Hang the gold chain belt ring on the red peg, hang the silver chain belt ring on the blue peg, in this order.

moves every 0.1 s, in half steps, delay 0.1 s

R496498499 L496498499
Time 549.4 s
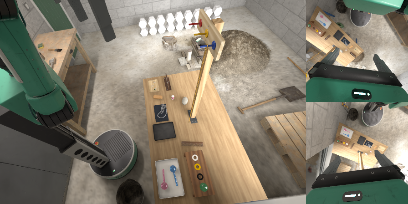C556 R468535324499600500432500574110e391523353 L397545409500600500432500574110e319525445

R496502499 L496502499
R496512499e502516500 L496514499e502516500
R494526499e502532500 L496528499e502532500
R494540499e502544502 L496542499e502544502
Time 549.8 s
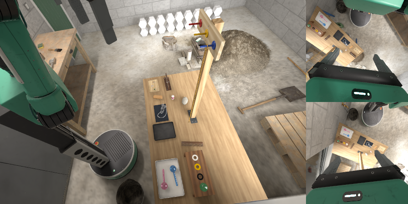C556 R468539324499600500432500574110e391526353 L397549409500600500432500574110e319528445

R496550499e501546506 L496550499e501546506
R498552502e501546506 L496550501e501546506
R496548501e501544504 L496548501e501546504
R496542499e502544502 L496544499e502544502
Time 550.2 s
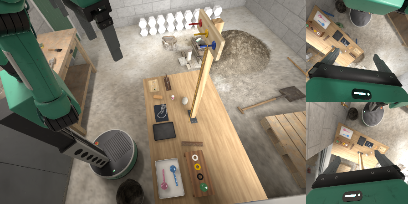C556 R468549324499600500432500574110e391535354 L397559409500600500432500574110e318537446

R494540499e502544500 L494542499e502544500
R496538499e504544501 L494538499e502544500
R496540499e504544501 L496540499e504544501
R496540499e504542501 L498540500e504544501
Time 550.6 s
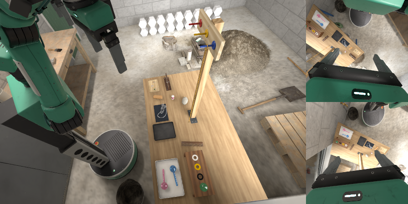C556 R468557324499600500432500574110e391542354 L397567409500600500432500574110e318544446

R496542499e502544500 L498542500e504544501
R496540499e502544500 L496540499e502544500
R496534499e505544497 L494534499e502544498
R496520499e507536495 L494522499e503536494
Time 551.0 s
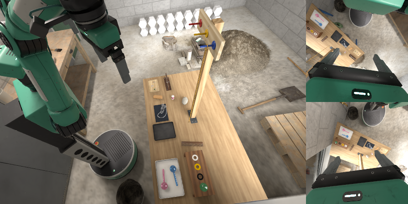C556 R468567324499600500432500574110e391553354 L397577409500600500432500574110e318555446

hold
hold
hold
hold
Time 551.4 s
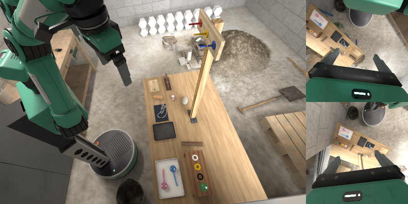C556 R468568324499600500432500574110e392556353 L397578409500600500432500574110e319557445

hold
R507498495492496499500
R516496489482492497495
R528494483474488495500
R536492480469486494496
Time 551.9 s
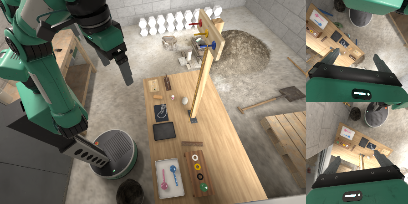C556 R471567322501600492430506571105e394557355 L397578409500600500432500574110e319557445

R541490479465484493500e521508516
R541490477465484493496
R539488477465484493500
R539488477465484493496
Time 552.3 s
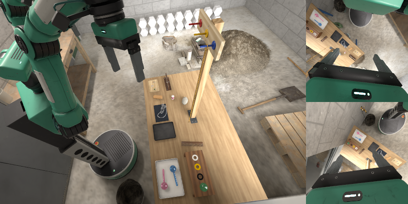C556 R480566318508595468423526558097e398558359 L397578409500600500432500574110e319557445

R541486479463482493500
R541486479463482493497e512512525
R541486479465484493500e508512522
R541486479465484493496e510514524
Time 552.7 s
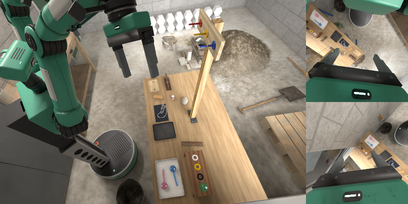C556 R490563314517583447418542539090e400561363 L397578409500600500432500574110e318557445

R543486480463484493500e509516528
R542484481463482493496
R542484481465482493500
R540482481465484491497
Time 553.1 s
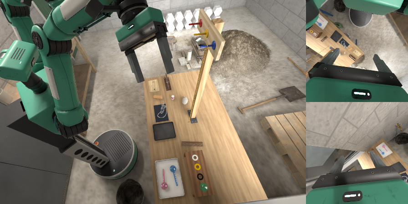C556 R498561310527568432417552519082e402563367 L397578409500600500432500574110e318557445

R542484483465484491500
R542484483463484493496
R542484483463482493500e508516522
R541482485465482493496e507512518
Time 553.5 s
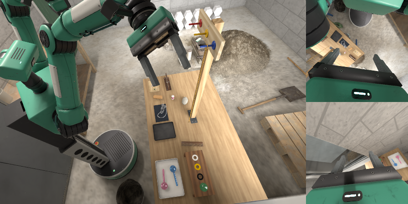C556 R508558306538548421419558496075e403566373 L397578409500600500432500574110e318557445

R541482485465484493500e506506509
R541482485465484493497e509506508
R541482485465482493500e509506504
R541482487463482493496e512506500
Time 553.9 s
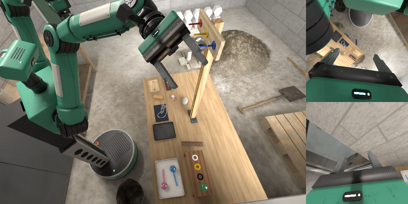C556 R519554303552522417424557468068e405568375 L397578409500600500432500574110e318557445

R541484487463484493500e516506501
R543482488465484493496e525510507
R543482490465482491500e541526522
R541484489465482491497
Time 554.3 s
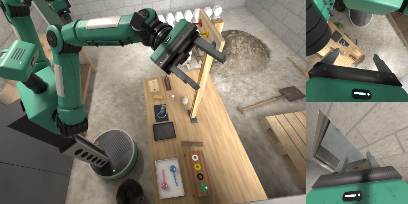C556 R528551301562498422432549445060e409570376 L397578409500600500432500574110e318557445

R540484491465484493500
R538484495467486494500
R531486498471488494500
R521488498476490496500
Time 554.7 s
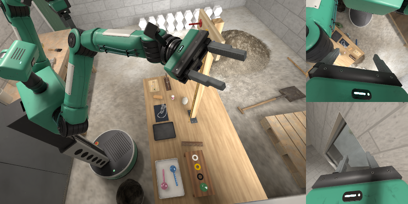C556 R538549299570477432442536428057e425585386 L397578409500600500432500574110e318557445

R507490497486494497500
R496492499494498497497
R492494499500500498497
hold
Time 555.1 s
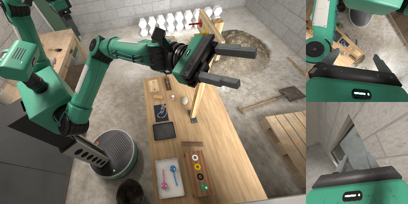C556 R540548298572471437445531423054e431593388 L397578409500600500432500574110e318557445

R494496501
hold
hold
hold
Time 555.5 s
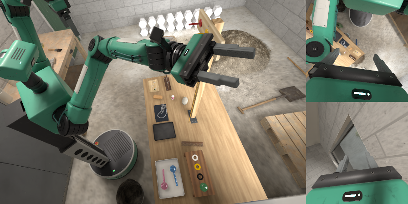C556 R540548299572471437445531423054e431592388 L397578409500600500432500574110e318557445

hold
hold
hold
R494496499
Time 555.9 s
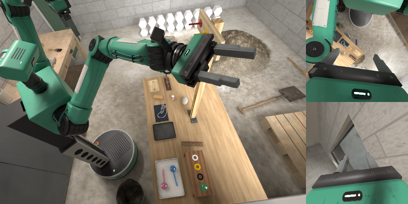C556 R540548299572471437445531423054e431592388 L397578409500600500432500574110e318557445

R492496499
R492496500
R492496500
hold
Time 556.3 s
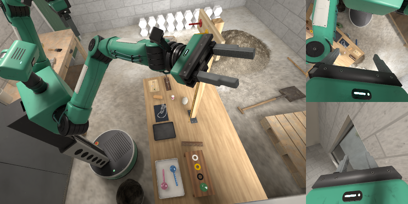C556 R539547298572471437445531423054e431592388 L397578409500600500432500574110e318557445

hold
R496496497489500506500
R499496496477502514500
R500500492470504519500
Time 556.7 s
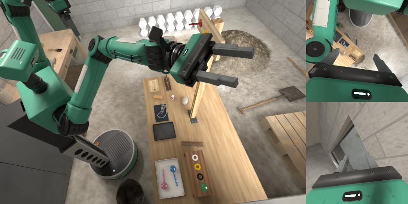C556 R539547298572471438444529422054e432593388 L397578409500600500432500574110e318557445

R500498492468504520500
R499498494467504522500e551560501
R497496495467504522500
R496496499466504520500
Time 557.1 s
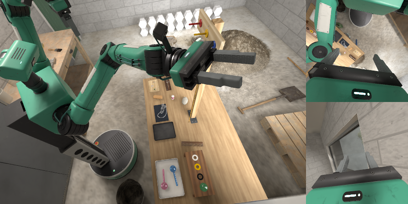C556 R540547297576468443440498420054e443607389 L397578409500600500432500574110e318557445

R493494503464504518500
R493494507464504520500
R492494511464504520500
R492494513466502518500
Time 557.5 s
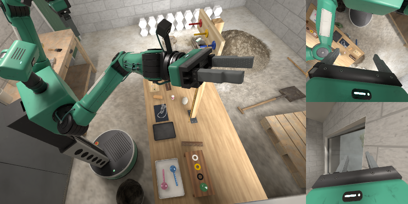C556 R540547297579466450440470426054e452618387 L397578409500600500432500574110e318557445

R491494515466502518500
R490492519464502518500
R492494521463502515500
R491496525463502515500
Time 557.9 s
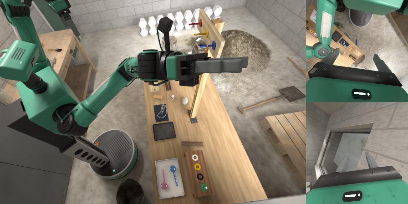C556 R539546300583465457445444438054e457626384 L397578409500600500432500574110e318557445

R491498527464504516500
R488496530464502516500
R490496533463502515500
R488498532463502515500
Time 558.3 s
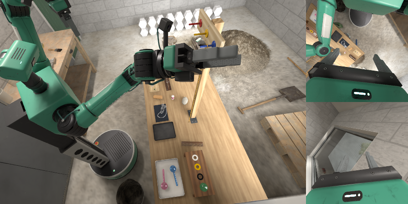C556 R538546306587464465451424457054e461632382 L397578409500600500432500574110e318557445

R489502535463502513500
R491502539463500513500
R493504539463500513500
R490506541463500513500
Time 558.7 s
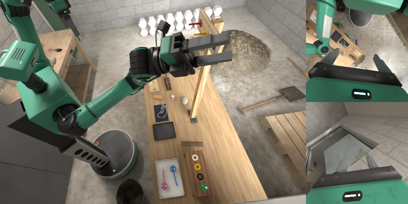C556 R537546313590465473458412477054e463637380 L397578409500600500432500574110e318557445

R490508543463502513500
R491510545461500513500e513534486
R491510545461500513500e513532484
R493514546463500513500
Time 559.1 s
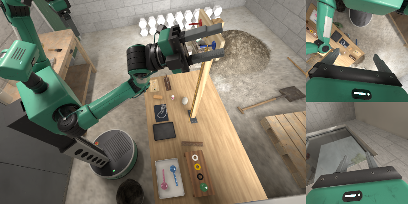C556 R535549323593468483469405506054e466645377 L397578409500600500432500574110e318557445

R493514546463500513500
R493518548461500513500
R493520550461498511500
R495522550463498511500
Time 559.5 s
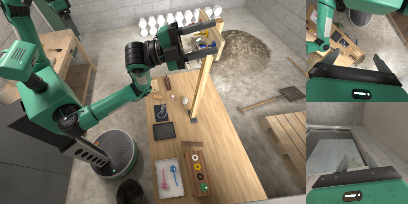C556 R535553332596473491478408532054e468650375 L397578409500600500432500574110e318557445

R495524548463498511500
R497526548461498511500
R497530550461498511500
R497532550461498513500
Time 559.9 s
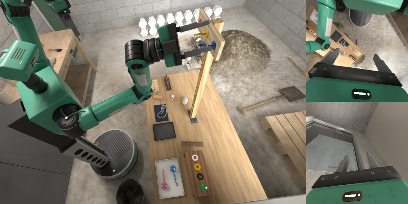C556 R535559343598480498484419556054e469656373 L397578409500600500432500574110e318557445

R496532552463496513500
R497534550463496511500
R497538548461496511500
R497540546461496511500
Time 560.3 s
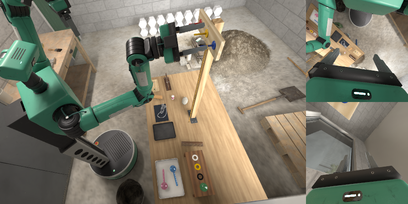C556 R535566353599489505489436576054e469662372 L397578409500600500432500574110e318557445

R500542545461496511500
R499544547463496511500
R499546547461494511500
R500548545461494511500
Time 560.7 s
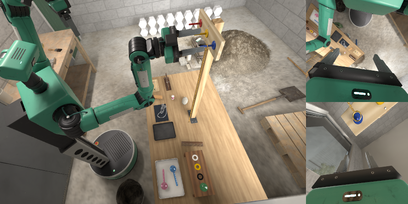C556 R536576363600499509491458590054e470667369 L397578409500600500432500574110e318557445

R500550543461494511500
R500550545463494511500
R500550545463494511500
R499544538466496510500
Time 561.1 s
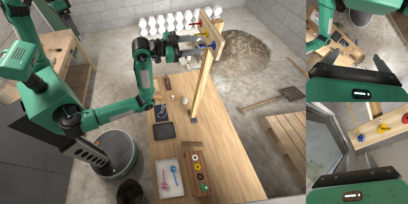C556 R536585371599509512490481598054e470672367 L397578409500600500432500574110e318557445

R498538532470496509500
R497522518483498505500
R497506506
hold
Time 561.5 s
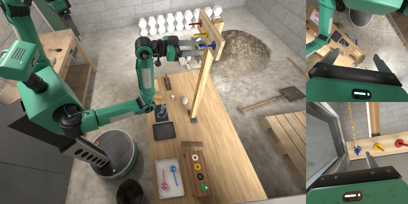C556 R537593378598517512488501599054e470675365 L397578409500600500432500574110e318557445

hold
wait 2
R497496504
hold
hold
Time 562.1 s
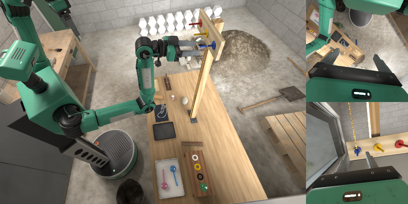C556 R537593378598517512488500599054e470675365 L397578409500600500432500574110e318557445

hold
hold
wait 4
R510498502
R528500503500498500500
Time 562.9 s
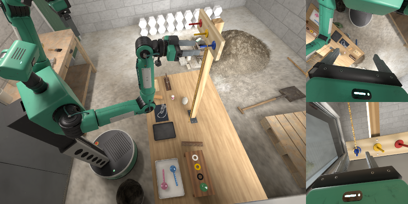C556 R538593378598517512488500599054e470675365 L397578409500600500432500574110e318557445

R538502503
R540504503
R534504504
R526502505
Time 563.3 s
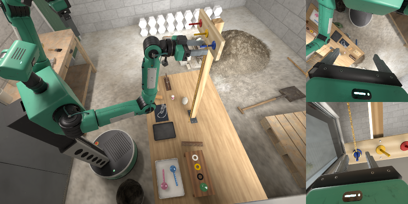C556 R547595379598517513487500599054e471674364 L397578409500600500432500574110e318557445

R512498502
hold
hold
R496498501500500500460
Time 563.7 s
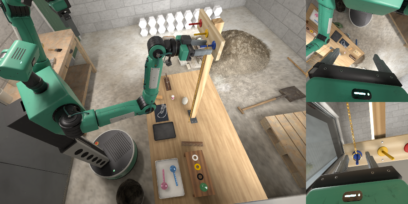C556 R549595379598517513487500599054e471674364 L397578409500600500432500574110e318557445

R496498501500500500460
R496498501500500500460
R496496499500500500473
hold
